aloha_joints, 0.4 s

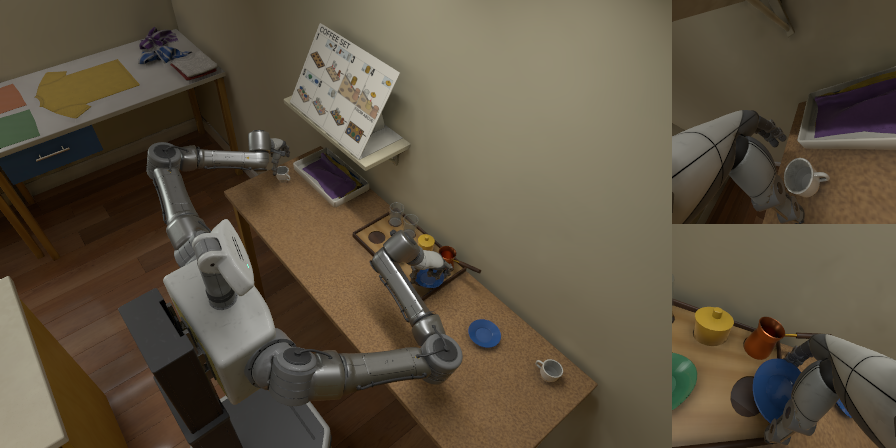R joints 65 37 -63 107 36 -104 99, 687 -110 67, 2 -1 -100, 89 -45 3, 92, tips 10 0 134, 25 109 136, 7 106 135, -11 46 60. L joints 37 96 -53 104 52 -53 75, 606 648 92, 6 4 -100, -80 -59 -7, 94, tips 10 4 134, 26 -106 135, 6 -106 136, -11 -44 71. Torso joints 652. Base. Camera -116 -690 1360, 40 54 -74, 79 -61 -1
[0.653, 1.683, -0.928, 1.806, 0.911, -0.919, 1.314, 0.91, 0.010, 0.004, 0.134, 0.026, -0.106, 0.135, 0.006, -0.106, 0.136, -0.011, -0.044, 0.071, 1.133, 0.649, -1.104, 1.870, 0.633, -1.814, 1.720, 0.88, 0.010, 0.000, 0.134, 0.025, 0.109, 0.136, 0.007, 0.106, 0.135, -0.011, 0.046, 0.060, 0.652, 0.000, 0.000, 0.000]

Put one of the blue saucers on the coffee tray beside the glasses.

[0.654, 1.685, -0.927, 1.808, 0.913, -0.921, 1.313, 0.91, 0.010, 0.003, 0.134, 0.025, -0.107, 0.135, 0.006, -0.107, 0.136, -0.011, -0.044, 0.072, 1.190, 0.529, -1.139, 1.797, 0.638, -1.850, 1.771, 0.74, 0.012, 0.010, 0.135, 0.025, 0.100, 0.138, 0.007, 0.106, 0.135, -0.011, 0.045, 0.061, 0.651, 0.000, 0.000, 0.000]
